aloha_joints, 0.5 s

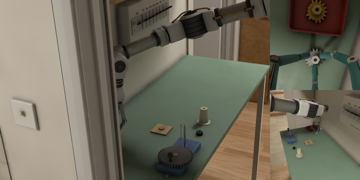R joints 72 19 -85 40 -101 69 -113, 727 -127 27, 13 4 -99, 71 -70 6, 27, tips 0 -20 200, 17 10 200, -17 10 200. Torso joints 480. Base. Camera 561 1262 844, 4 -91 -42, -100 -2 -6
[1.263, 0.330, -1.485, 0.700, -1.764, 1.198, -1.980, 0.15, 0.000, -0.020, 0.200, 0.017, 0.010, 0.200, -0.017, 0.010, 0.200, 0.480, 0.000, 0.000, 0.000]

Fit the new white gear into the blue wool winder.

[1.257, 0.327, -1.488, 0.694, -1.768, 1.187, -1.980, 0.12, 0.000, -0.015, 0.200, 0.013, 0.007, 0.200, -0.013, 0.007, 0.199, 0.480, 0.000, 0.000, 0.000]
